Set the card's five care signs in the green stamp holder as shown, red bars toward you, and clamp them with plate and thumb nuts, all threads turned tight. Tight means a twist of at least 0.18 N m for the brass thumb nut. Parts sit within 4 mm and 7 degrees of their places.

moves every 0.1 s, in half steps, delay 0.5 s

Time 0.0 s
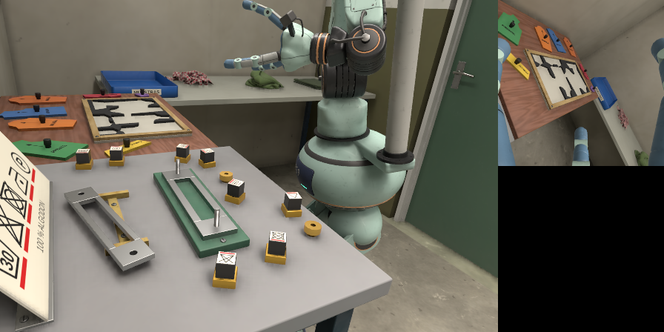C523 R499514447409507541535461585142t500418647i571541647m429541647e553443478

hold
B500502500
B500506500
B499513500
B498519500
B498524500
B498529500
B498532500
B498534500
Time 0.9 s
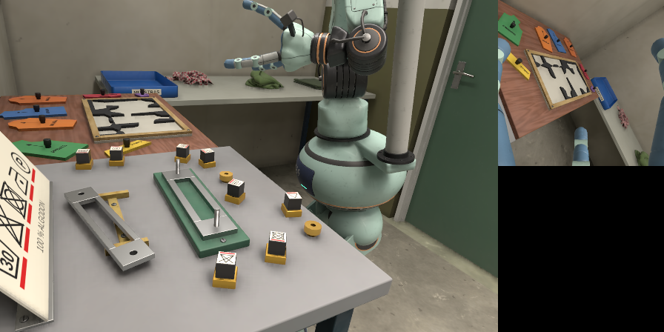C523 R500514446409507541535461585142t500418647i571541647m429541647e553443477

B498535500
B498535500
B498533500
B498530500
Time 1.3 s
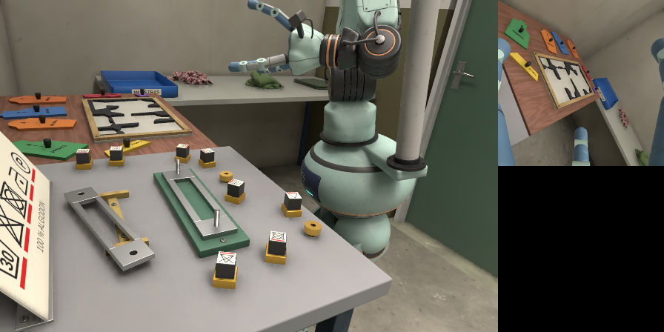C523 R503514435409507541535461585142t500418647i571541647m429541647e556443467

B498527500
B498522500
B499516500
B499510500
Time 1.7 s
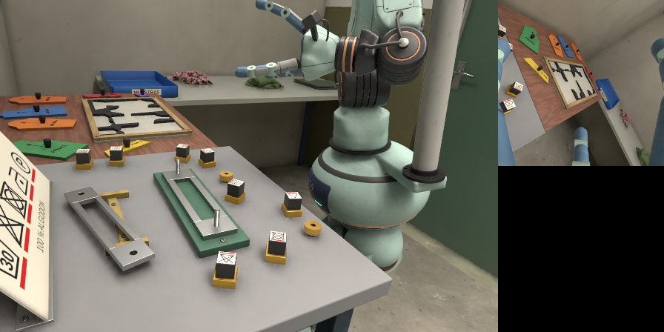C523 R506514420409507541535461585142t500418647i571541647m429541647e560443452

hold
hold
hold
hold
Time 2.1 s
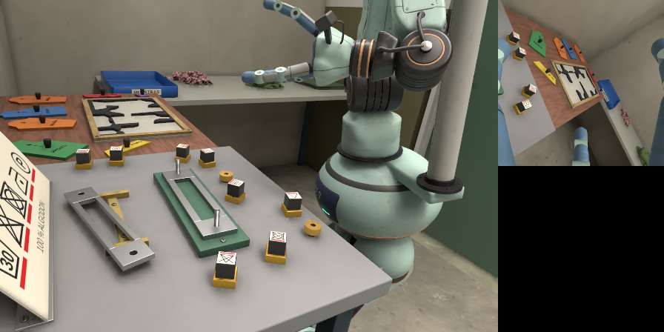C523 R509514409409507541535461585142t500418647i571541647m429541647e563443441

hold
hold
hold
R499502503t500505500i495497500m505497500
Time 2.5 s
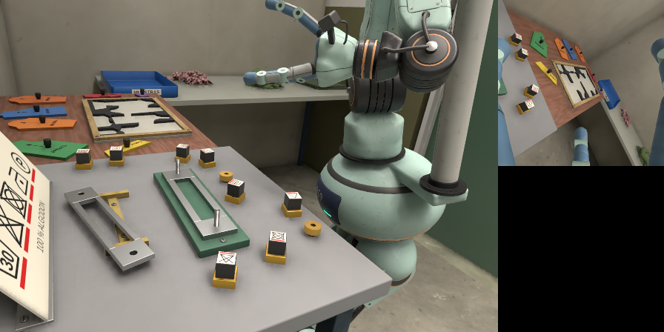C523 R510514408409507541535461585142t500418647i571541647m429541647e563443438

R498506505497504499500t500512500i490494500m510494500
R492514512491510495500t500511500i490494500m510494500
R487524521486518493500t500509499i491495499m509495499
R482536534479528492500t500506500i491495500m509495500
R480548544469536489500t500505500i490495500m510495500
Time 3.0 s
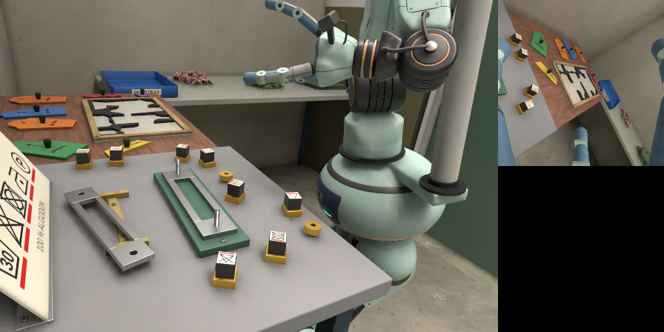C523 R510514408409507541535461585142t500418647i571541647m429541647e563443439

R480558550463544490500t500506500i490494500m510494500
R484562553459550491500t500507500i490494500m510494500
R488562549458554494500t500508500i490494500m510494500
R492562543457556497500t500508500i490494500m510494500
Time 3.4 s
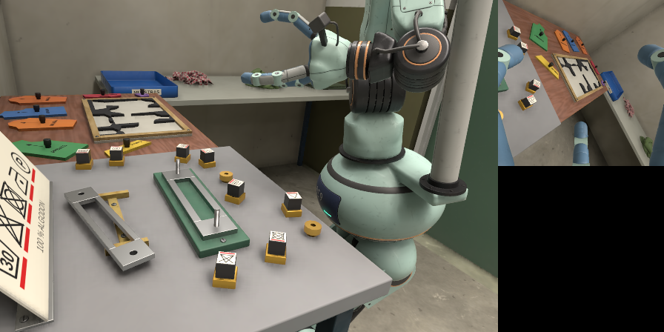C523 R508517411413512547540465584121t500431647i559534647m441534647e562444438

R494558535456558499500t500508500i490494500m510494500
R494556531456560504500t500509500i490494500m510494500
R493554525457562507500t500509500i489494500m511494500
R493552518460564509500t500511500i494497500m506497500
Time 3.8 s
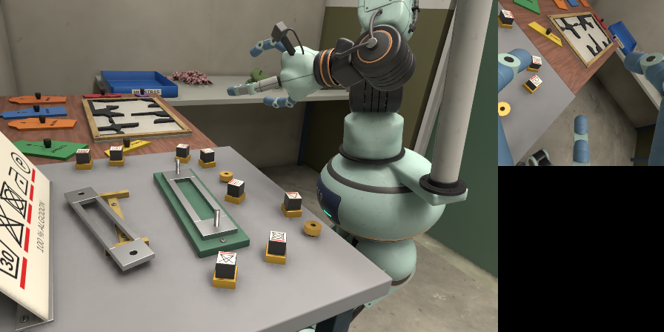C523 R505529422432532566564482575097t500439647i547527647m453527647e558445437

R490546511461564510500t500512500i495497500m505497500
R485542506462566514500t500512500i497498500m503498500
R480538504464568518500t500503499i495497498m505497498
R472536501465568520500t500513496i481489493m519489493
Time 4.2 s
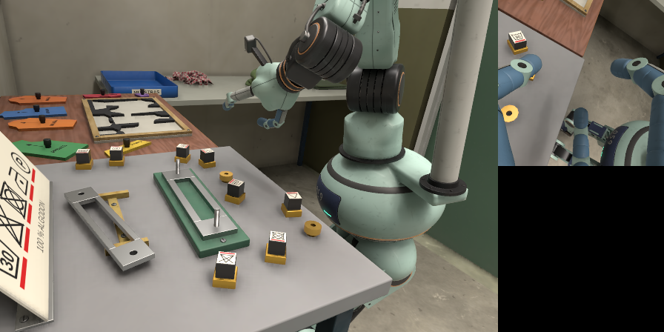C523 R504543430463556575591503542072t500449647i535520647m465520647e553446438

R464530498465568520500t500505499i495497498m505497498
R456526499468572521500t500514496i487492494m513492494
R446522501468574522500t500498502i510506503m490506503
R438518503469576524500i510506504m490506504
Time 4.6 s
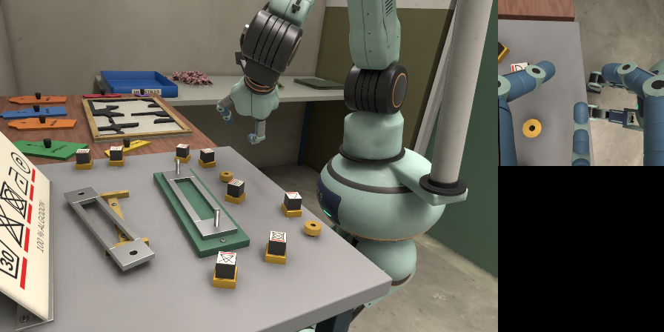C523 R503554433493575566598516491051t500464647i528516647m472516647e547448440

R430510509471576523500
R426504515474574525500
R424500520475570524500
R429498522478562520500
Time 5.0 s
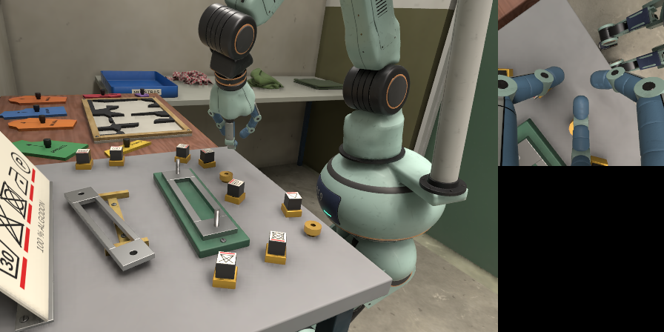C523 R496561432510589544576521439027t500474644i516509643m484509643e543449443

R442496521485548515500
R458494518490534513500
R476496510493520509500
R489498505497508503500
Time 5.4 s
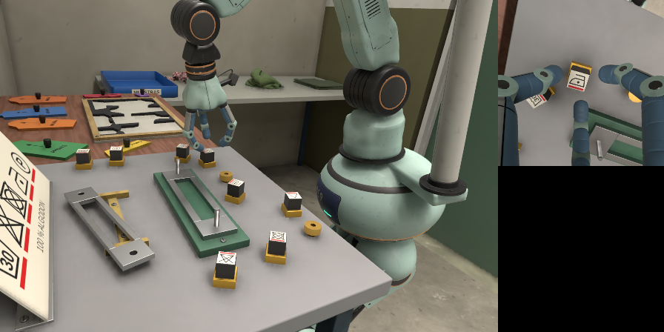C523 R481564433511598516526513404043t500470646i526515647m474515647e538450448

R496500502498502501500
hold
R500500500501500502500
hold
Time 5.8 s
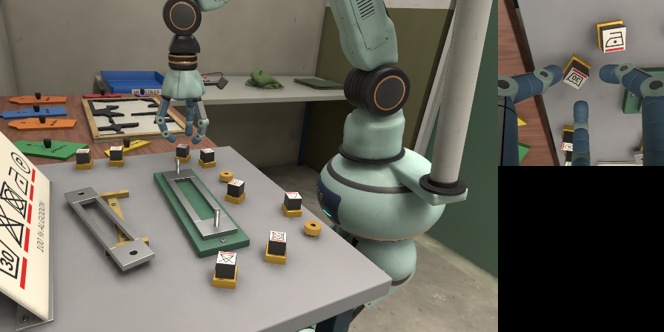C523 R468563437502600501488502401044t500470646i526515647m474515647e536451452

hold
R502502499
R503508501
R503522501
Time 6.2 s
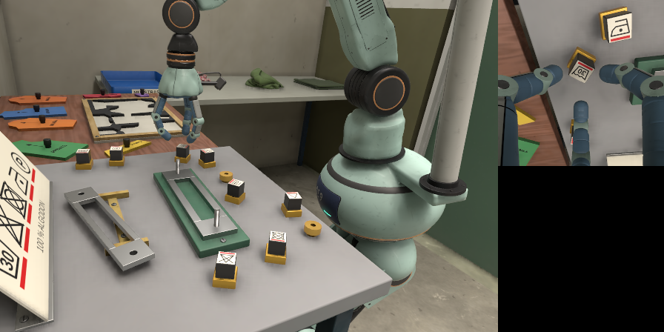C523 R466563438500600499484499401044t500470646i526515647m474515647e536451452

R504532500
R504536500
R503534501
R500522500
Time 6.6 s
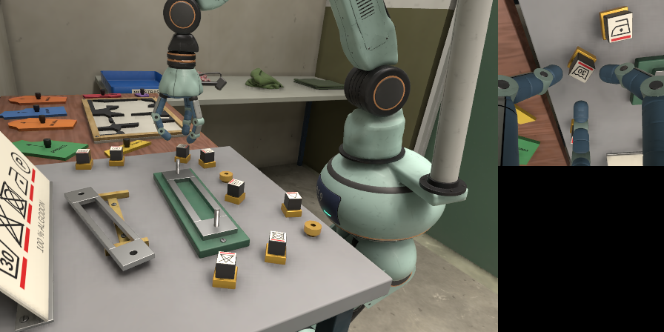C523 R466563438500600500484500401044t500470646i526515647m474515647e536451452

R500512500
hold
hold
hold
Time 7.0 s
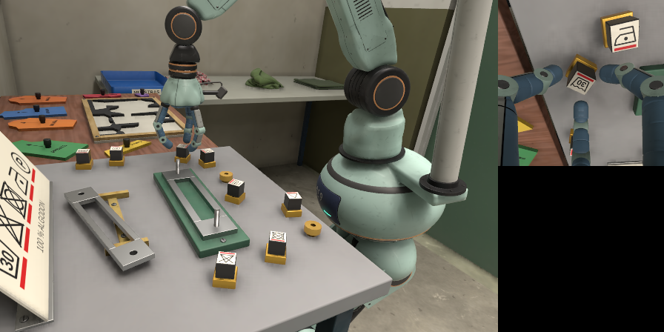C523 R467569438500600500484500401044t500470646i526515647m474515647e533452452

R500500500501500497500t500505500i496497500m504497500
hold
R500500500500500500500t500505500i496497500m505497500
Rt500505500i495498500m505498500
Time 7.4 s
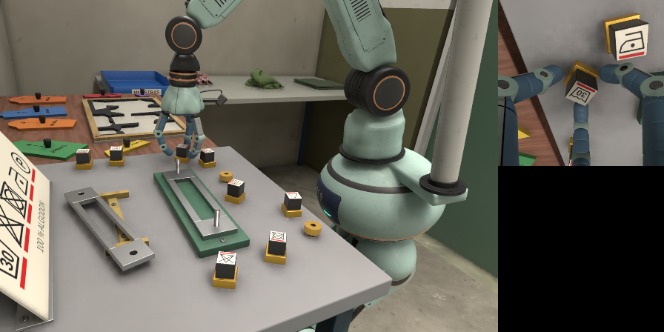C523 R467573438500600500484500401044t500470646i526515647m474515647e531454451

Rt500505500i495498500m505498500
Rt500505500i495498500m505498500
Rt500505500i495497500m502499500
Rt500505500i500500499m500500499
Rt500505498i492496496m508495496
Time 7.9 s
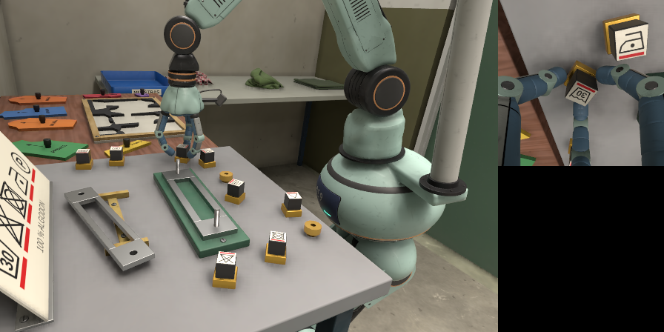C523 R467573438501600500484500401035t500475646i522512647m478512647e531454451

Rt500514492i480489488m522488488
Rt500522487i470482479m531482479
Rt500523486i468482477m533482477
Rm532483477
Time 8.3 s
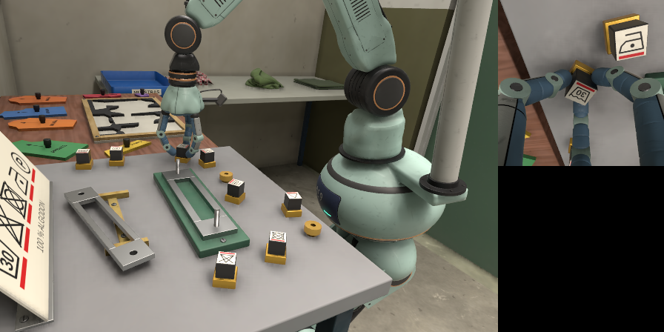C523 R467572438500600500484500401026t500481647i519511647m481511647e531454451

Ri468484478
hold
hold
R501492497
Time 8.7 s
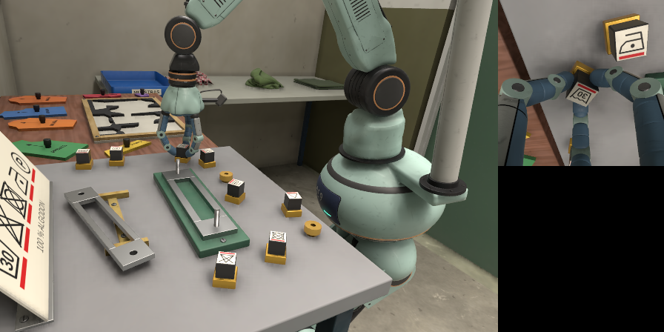C523 R467573438500600500484500401021t500484645i517509646m483509646e531454451

R501482493500498500500
R507460475500494500500
R515438454500488500500
R525422426500478500500
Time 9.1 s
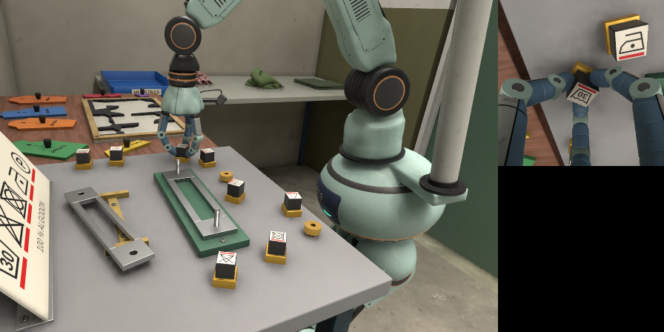C523 R467573438500600500484500401020t500484645i517509646m483509646e531454451

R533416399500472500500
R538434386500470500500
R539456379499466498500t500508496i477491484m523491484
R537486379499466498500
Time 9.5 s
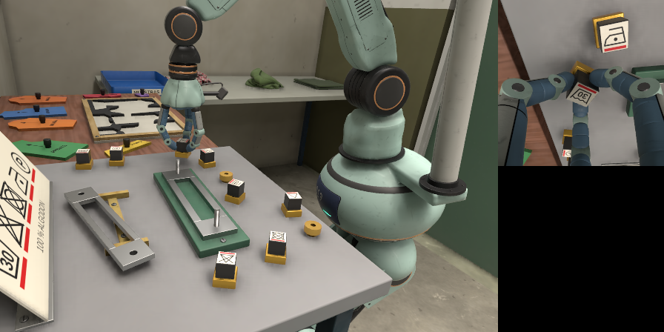C523 R468567434500600500487500401020t500484645i517509646m483509646e534452451

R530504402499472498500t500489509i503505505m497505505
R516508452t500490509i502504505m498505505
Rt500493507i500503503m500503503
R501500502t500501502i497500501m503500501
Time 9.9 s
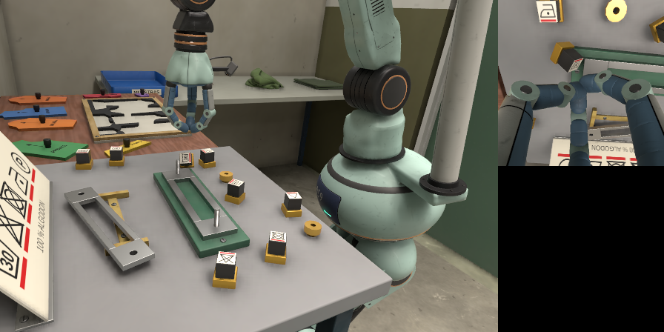C523 R475551413500600501507501400000t500498637i508502641m491502641e543448448

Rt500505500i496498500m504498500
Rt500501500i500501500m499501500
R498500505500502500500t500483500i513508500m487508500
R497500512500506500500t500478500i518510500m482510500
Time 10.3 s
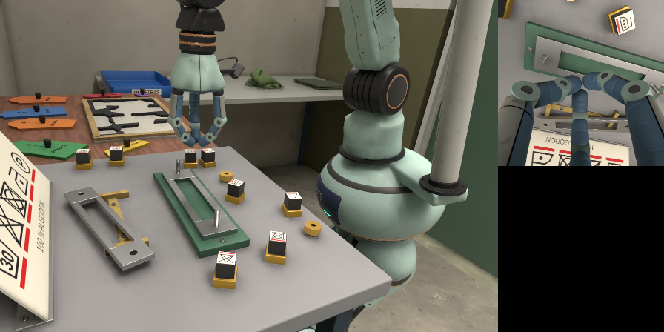C523 R480551396500600501523501403007t500490646i511505646m489506646e542449442

R492506536500516500500t500482500
R486514563500528500500
R478530590500540500500
R474546607501548502500
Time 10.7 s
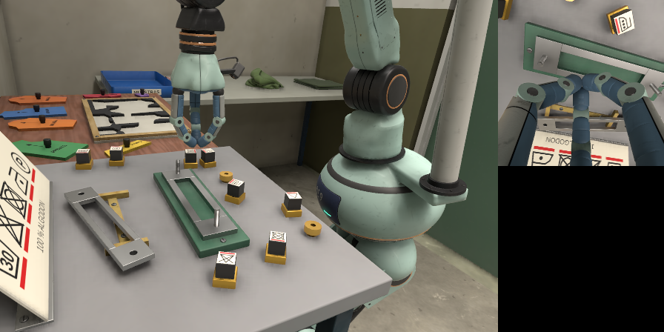C523 R480551397501600501523501403004t500491647i509505647m491506646e542449442

R475550609501548502500
R480542594501542502500
R486528563500530500500
R493514534502516499500
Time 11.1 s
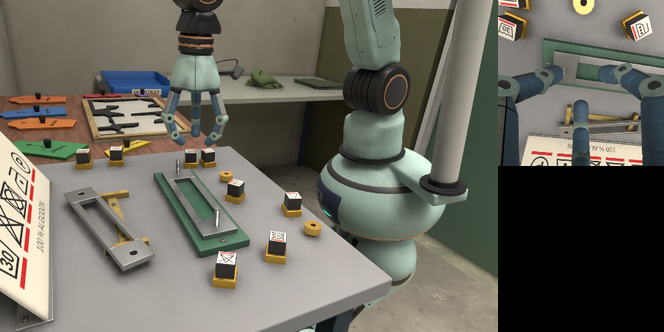C523 R478553406501600500508500400043t500471647i525515647m474515647e543449444

R497504514503506501500
hold
R500500500500500500500
hold
